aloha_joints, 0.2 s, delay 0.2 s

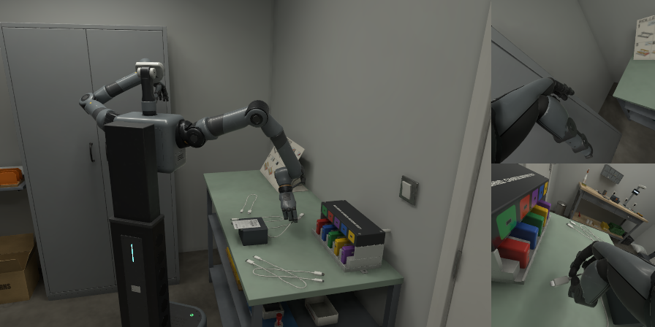R joints 9 117 -77 94 -85 56 -17, 110 -665 929, 3 -20 -98, -99 -17 0, 0, tips 15 38 107, 24 49 109, 6 45 64, -13 42 57. L joints 77 81 -33 121 86 -97 58, 521 207 1385, 0 0 -100, -100 0 0, 96, tips 17 13 122, 29 -106 123, 6 -107 125, -18 -107 121. Torso joints 767. Base. Camera -1366 -862 1668, 92 27 -30, 28 -96 1
[1.339, 1.408, -0.583, 2.120, 1.499, -1.700, 1.008, 1.00, 0.017, 0.013, 0.122, 0.029, -0.106, 0.123, 0.006, -0.107, 0.125, -0.018, -0.107, 0.121, 0.149, 2.046, -1.351, 1.635, -1.487, 0.975, -0.304, 0.00, 0.015, 0.038, 0.107, 0.024, 0.049, 0.109, 0.006, 0.045, 0.064, -0.013, 0.042, 0.057, 0.767, 0.000, 0.000, 0.000]

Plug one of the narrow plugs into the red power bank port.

[1.337, 1.411, -0.581, 2.120, 1.500, -1.698, 1.006, 1.00, 0.017, 0.013, 0.122, 0.029, -0.106, 0.123, 0.006, -0.107, 0.125, -0.018, -0.107, 0.121, 0.129, 1.941, -1.392, 1.377, -1.290, 1.070, -0.462, 0.00, 0.020, 0.053, 0.099, 0.023, 0.035, 0.097, 0.006, 0.045, 0.064, -0.013, 0.043, 0.056, 0.767, 0.000, 0.000, 0.000]
